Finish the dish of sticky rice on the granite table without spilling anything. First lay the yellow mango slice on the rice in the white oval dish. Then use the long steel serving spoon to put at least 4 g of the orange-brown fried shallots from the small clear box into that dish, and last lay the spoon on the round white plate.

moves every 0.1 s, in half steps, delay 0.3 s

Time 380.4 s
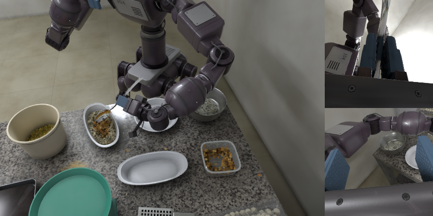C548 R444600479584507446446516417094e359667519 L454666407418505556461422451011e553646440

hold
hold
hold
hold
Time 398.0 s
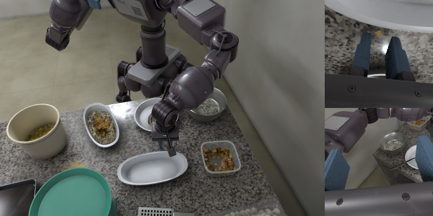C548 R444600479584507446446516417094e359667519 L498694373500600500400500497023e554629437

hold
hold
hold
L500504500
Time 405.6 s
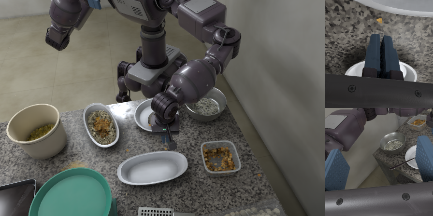C548 R444600479584507446446516417094e359667519 L499685373501600500400501496003e555625437

hold
hold
hold
hold
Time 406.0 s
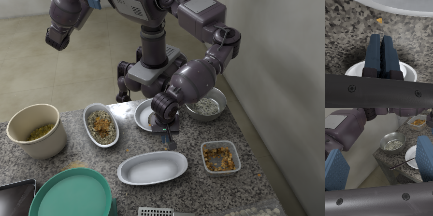C548 R444600479584507446446516417094e359667519 L499685373501600500400501496003e555625437

hold
hold
hold
hold
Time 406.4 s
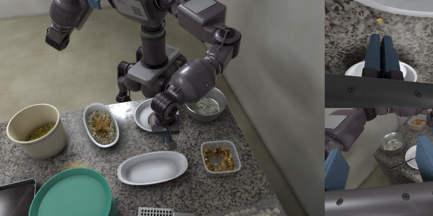C548 R444600479584507446446516417094e359667519 L499685373501600500400501496003e555625437

hold
hold
hold
hold
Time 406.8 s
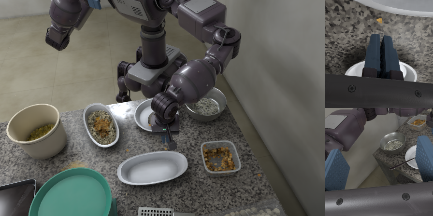C548 R444600479584507446446516417094e359667519 L499685373501600500400501496003e555625437

hold
hold
hold
hold
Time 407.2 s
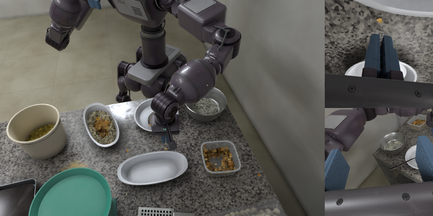C548 R444600479584507446446516417094e359667519 L499685373501600500400501496003e555625437

hold
hold
hold
hold
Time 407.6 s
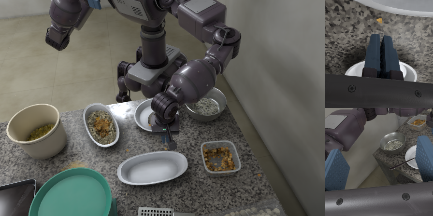C548 R444600479584507446446516417094e359667519 L499685373501600500400501496003e555625437

hold
hold
L500514500502500499506
L500532500503500501514
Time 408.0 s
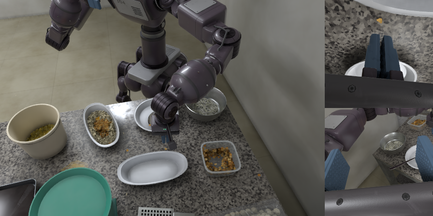C548 R444600479584507446446516417094e359667519 L499685373501600500400501496003e555625437

L500550500
L502554499
L502546499
L500534500
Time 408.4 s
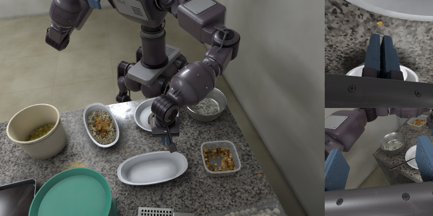C548 R444600479584507446446517417094e359667519 L499689373500600501400500496004e554627437

L498524501
L500520500
L500514500
L500510500
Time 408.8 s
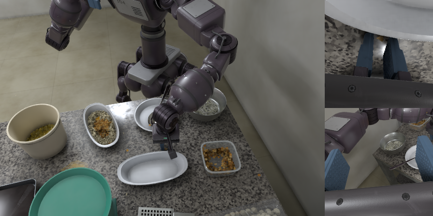C548 R444600479584507446446516417094e359667519 L499698373500600501400500496017e553631437

L500506500
L500504500500500500488
hold
hold
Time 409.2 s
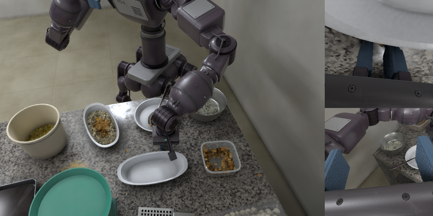C548 R444600479584507446446516417094e359667519 L499700373500600501400500496017e553632437

hold
hold
hold
hold
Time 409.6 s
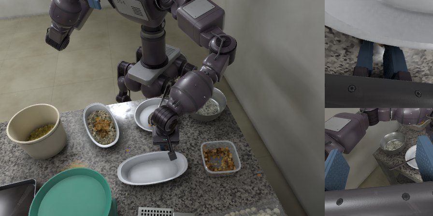C548 R444600479584507446446517417094e359667519 L499700373500600500400500496011e553632437

hold
hold
hold
hold
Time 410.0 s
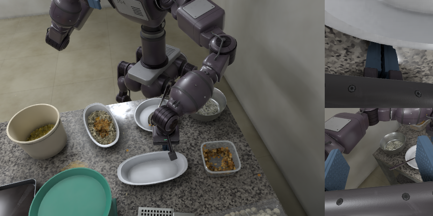C548 R444600479584507446446516417094e359667519 L499700373500600500400500496002e553632437

hold
hold
hold
hold
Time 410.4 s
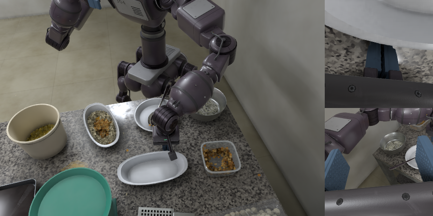C548 R444600479584507446446516417094e359667519 L499700373500600500400500496002e553632437

hold
hold
L498498501
L498490501
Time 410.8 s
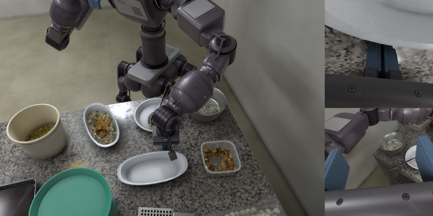C548 R444600479584507446446516417094e359667519 L499700373500600500400500496002e553632437

L499476498
L500464500
L500452500
L500446500
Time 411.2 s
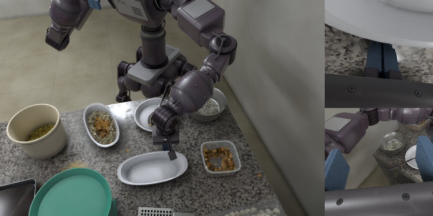C548 R444600479584507446446517417094e359667519 L499699373500600501400500496001e553632437

L499448498
L500460500
L500478500
hold
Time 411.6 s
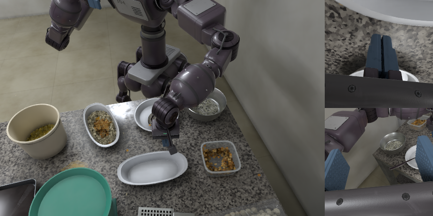C548 R444600479584507446446516417094e359667519 L499689373500600501400500496001e554628437

hold
hold
hold
hold
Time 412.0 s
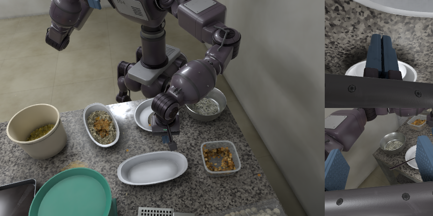C548 R444600479584507446446517417094e359667519 L499685373500600501400500496001e555626437

hold
hold
hold
hold
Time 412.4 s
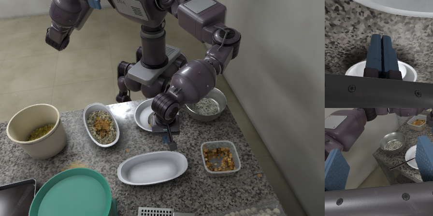C548 R444600479584507446446516417094e359667519 L499685373500600501400500496001e555626437

hold
hold
hold
hold
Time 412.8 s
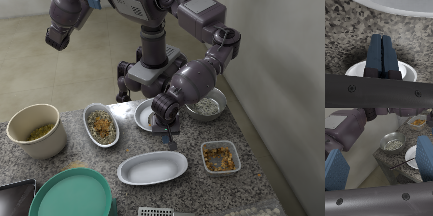C548 R444600479584507446446516417094e359667519 L499685373500600501400500496001e555626437

hold
hold
hold
hold
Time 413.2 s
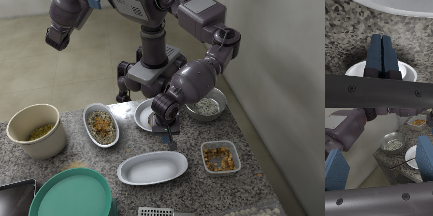C548 R444600479584507446446516417094e359667519 L499685373500600501400500496001e555626437

hold
hold
hold
hold
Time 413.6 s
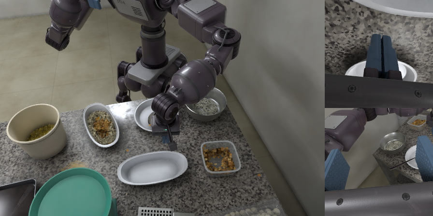C548 R444600479584507446446516417094e359667519 L499685373500600501400500496001e555626437

hold
hold
hold
hold
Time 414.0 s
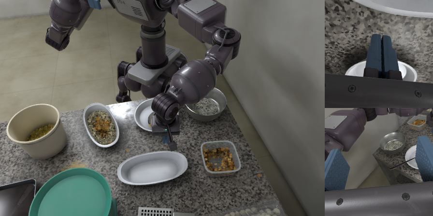C548 R444600479584507446446516417094e359667519 L499685373500600501400500496001e555626437

hold
hold
hold
hold
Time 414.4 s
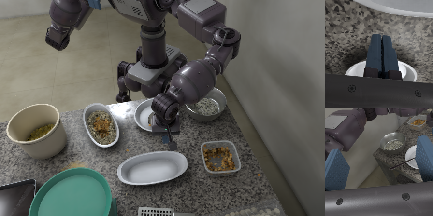C548 R444600479584507446446516417094e359667519 L499685373500600501400500496001e555626437

hold
hold
hold
hold
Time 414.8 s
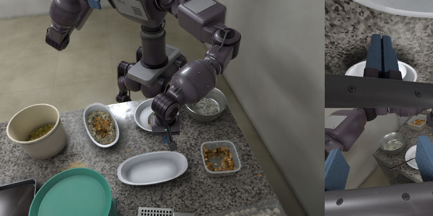C548 R444600479584507446446516417094e359667519 L499685373500600501400500496001e555626437

hold
hold
hold
hold
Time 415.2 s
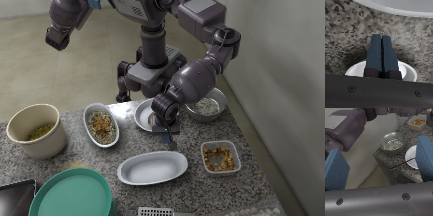C548 R444600479584507446446516417094e359667519 L499685373500600501400500496001e555626437

hold
hold
hold
hold
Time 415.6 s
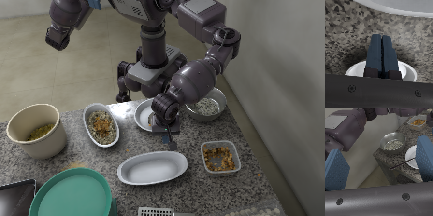C548 R444600479584507446446516417094e359667519 L499685373500600501400500496001e555626437

hold
hold
hold
hold
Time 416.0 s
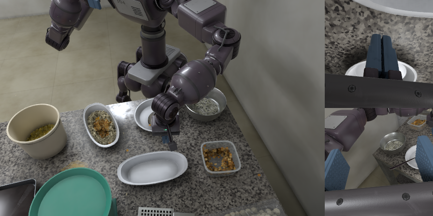C548 R444600479584507446446516417094e359667519 L499685373500600501400500496001e555626437

hold
hold
hold
hold
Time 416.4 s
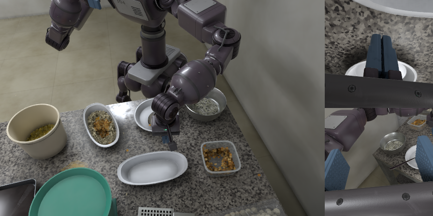C548 R444600479584507446446516417094e359667519 L499685373500600501400500496001e555626437

hold
hold
hold
hold
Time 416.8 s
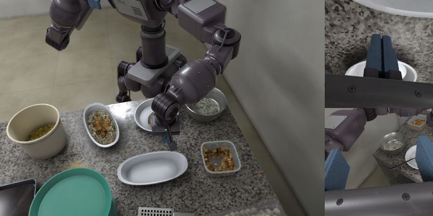C548 R444600479584507446446516417094e359667519 L499685373500600501400500496001e555626437

hold
hold
hold
hold
